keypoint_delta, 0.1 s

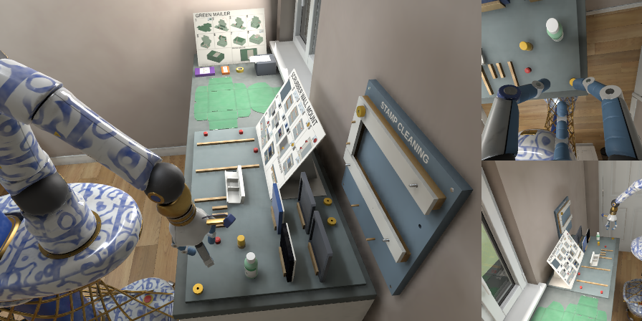R -117 638 390, 16 99 5, -53 13 -84, 42, tips 0 -29 146, 25 14 147, -25 15 147. Base. Camera 801, -3 67 74, 100 4 0

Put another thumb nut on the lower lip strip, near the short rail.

R490546483481507492478498493i500500500m500501500 B500500500
